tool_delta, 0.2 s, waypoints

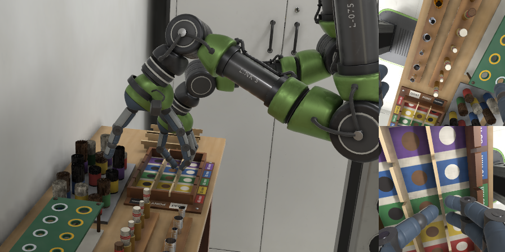R 4 628 1380, 12 99 -3, 97 -12 -22, 7, tips 0 -13 145, 12 12 146, -12 12 146. L -57 452 1043, 0 100 0, -99 0 -13, 126, tips 0 75 145, 12 -74 147, -12 -74 147. Base. Camera 675, 2 36 93, 100 -5 0

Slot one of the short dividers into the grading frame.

R523491495501498524502t500499500i500500500m500500500 L500500500
